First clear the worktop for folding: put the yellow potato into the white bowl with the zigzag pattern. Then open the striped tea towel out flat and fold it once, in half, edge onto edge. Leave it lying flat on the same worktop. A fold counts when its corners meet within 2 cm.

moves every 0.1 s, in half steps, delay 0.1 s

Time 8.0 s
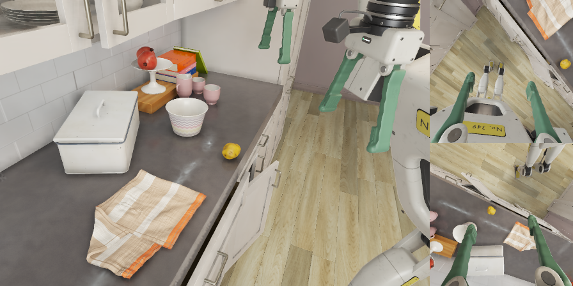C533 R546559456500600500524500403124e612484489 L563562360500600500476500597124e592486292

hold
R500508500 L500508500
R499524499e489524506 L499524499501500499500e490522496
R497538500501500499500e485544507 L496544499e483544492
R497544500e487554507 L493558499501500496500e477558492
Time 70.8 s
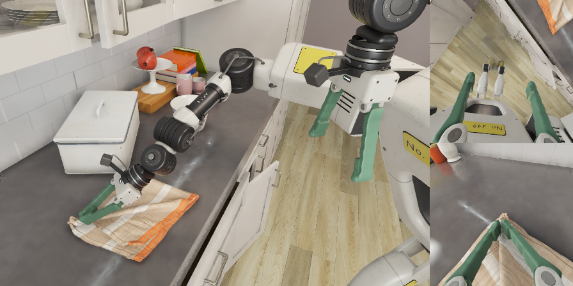C533 R422655385424558470464500593002e522574462 L561576359504600501476500597124e587500290

hold
R500500500500500500530
hold
R500500500
hold
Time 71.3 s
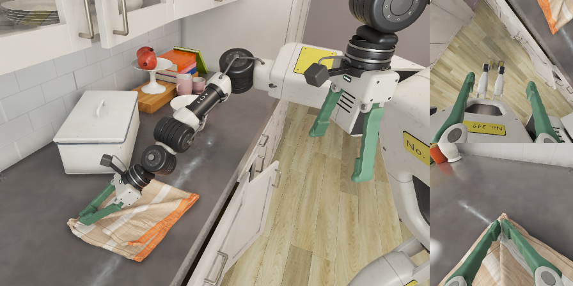C533 R422655385424558470464500593013e522574462 L561576359504600501476500597124e587500290

hold
hold
hold
hold
R507478498
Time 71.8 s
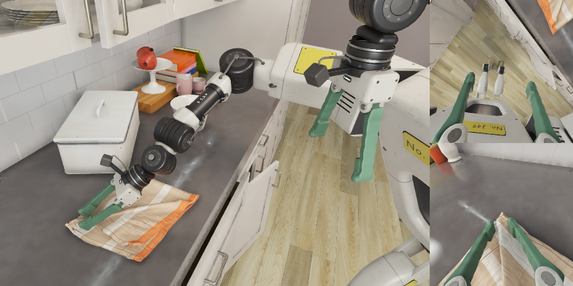C533 R422655385424558470464500593032e522574462 L561576359504600501476499597124e587500290

R517456494
R542452485500502497500
R570466476500504497500e507476518
R584478473501506499500e506488511
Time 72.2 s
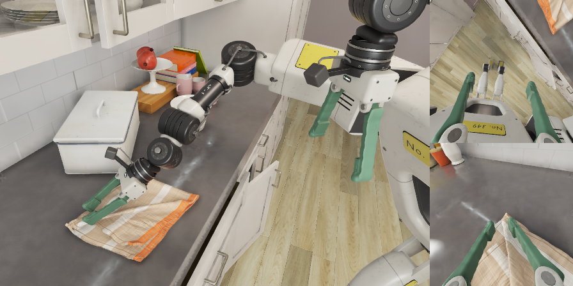C533 R431647382424559471465501594032e523568465 L561576359504600501476500597124e587500290

R587490473501508499500
R583498471500506500500
R579506473500506500500
R567508479500506500500
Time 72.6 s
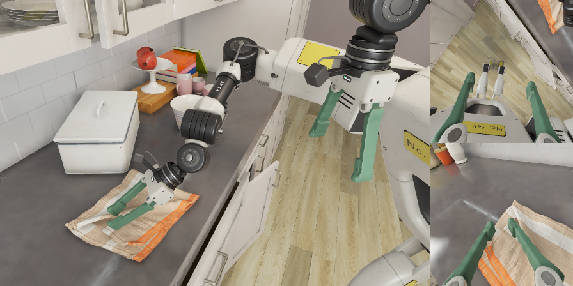C533 R449646377423559475469500595032e523566465 L561576359504600501476500597124e586500290

R552506483
R528504491501502499500
R510502496
hold
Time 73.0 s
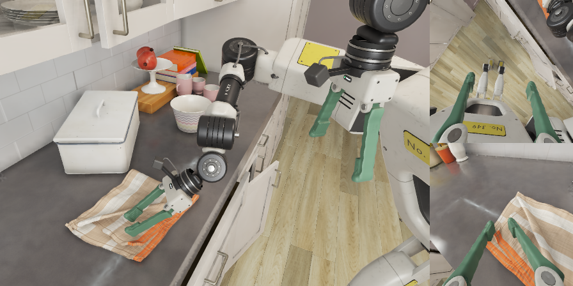C533 R456646374423559477471500596032e522566462 L561576359504600501476500597124e587500290

hold
R496518504500502500500e500520500
R493536507500504500500
R494546506500504500500
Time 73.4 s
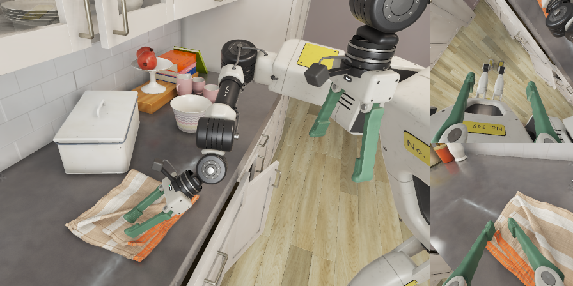C533 R455650375422559478473500596032e522569462 L562576359504600501476499597124e587500290

R496538502
R500536500
R500530500
R501518499
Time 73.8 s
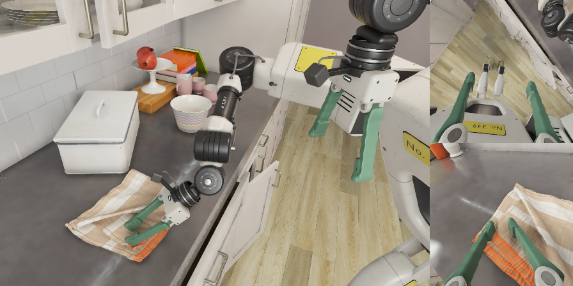C533 R455658375422559479474500596032e521573460 L561576359504600501476500597124e587500290

hold
R501504501
hold
R501504501501500499490
R503504500501500499490
R503504500501500499490
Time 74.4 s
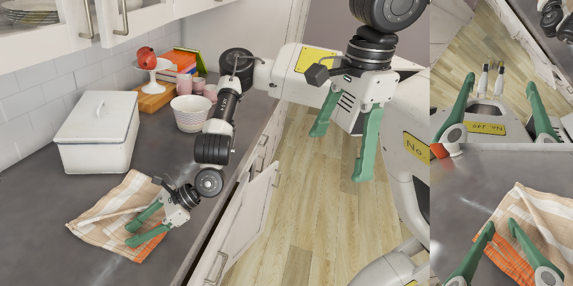C533 R455658375422559479474500596031e521573460 L561576359504600501476499597124e587500290

R501502499500500500490
R501502499500498500490
R503502500500498500490
R501502501501500499492
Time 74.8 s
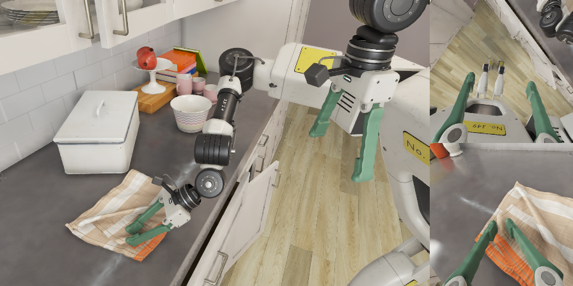C533 R455658375422559478473500596012e521573460 L561576359504600501476499597124e587500290

R501502499500500500494
R503500497500500500500
R507490496500498500495
R511482491500496500500
